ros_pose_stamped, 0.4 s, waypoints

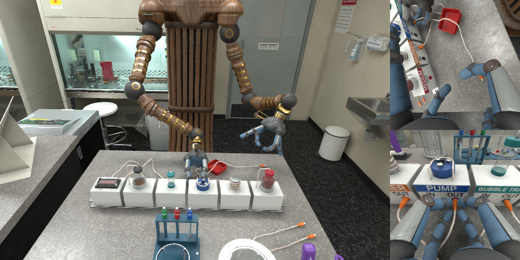R 767 60 46, 89 2 -45, -30 -72 -63, 24, tips 0 -22 178, 21 0 178, 0 21 177, -21 0 177. L 595 401 148, 27 -43 -86, -93 -35 -12, 36, tips 0 28 163, 146 0 157, 0 -28 163, -144 0 160. Base. Camera 1658 66 812, -88 -2 -47, -3 100 2
right_pose: {position: {x: 0.7667, y: 0.0598, z: 0.0461}, orientation: {x: -0.792, y: 0.315, z: -0.480, w: 0.206}}
right_gripper: {position: 0.0242}
right_thumb: {thumb_x: 0.0000, thumb_y: -0.0223, thumb_z: 0.1780}
right_index: {index_x: 0.0212, index_y: -0.0002, index_z: 0.1778}
right_middle: {middle_x: 0.0000, middle_y: 0.0214, middle_z: 0.1774}
right_ring: {ring_x: -0.0213, ring_y: -0.0001, ring_z: 0.1774}
left_pose: {position: {x: 0.5949, y: 0.4011, z: 0.1483}, orientation: {x: 0.785, y: -0.561, z: 0.244, w: 0.100}}
left_gripper: {position: 0.0359}
left_thumb: {thumb_x: 0.0000, thumb_y: 0.0277, thumb_z: 0.1627}
left_index: {index_x: 0.1461, index_y: 0.0000, index_z: 0.1573}
left_middle: {middle_x: -0.0003, middle_y: -0.0277, middle_z: 0.1628}
left_ring: {ring_x: -0.1437, ring_y: 0.0000, ring_z: 0.1597}
base: {forward: 0.0000, left: 0.0000, turn_left: 0.000}

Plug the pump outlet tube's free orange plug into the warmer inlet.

right_pose: {position: {x: 0.7109, y: 0.0461, z: 0.1094}, orientation: {x: -0.753, y: 0.397, z: -0.457, w: 0.258}}
right_gripper: {position: 0.0310}
right_thumb: {thumb_x: 0.0000, thumb_y: -0.0248, thumb_z: 0.1788}
right_index: {index_x: 0.0250, index_y: 0.0000, index_z: 0.1788}
right_middle: {middle_x: 0.0000, middle_y: 0.0255, middle_z: 0.1794}
right_ring: {ring_x: -0.0253, ring_y: -0.0001, ring_z: 0.1795}
left_pose: {position: {x: 0.5660, y: 0.4403, z: 0.0899}, orientation: {x: 0.759, y: -0.649, z: 0.046, w: 0.014}}
left_gripper: {position: 0.0369}
left_middle: {middle_x: -0.0003, middle_y: -0.0279, middle_z: 0.1630}
left_ring: {ring_x: -0.1469, ring_y: 0.0000, ring_z: 0.1565}
base: {forward: 0.0001, left: 0.0000, turn_left: 0.000}
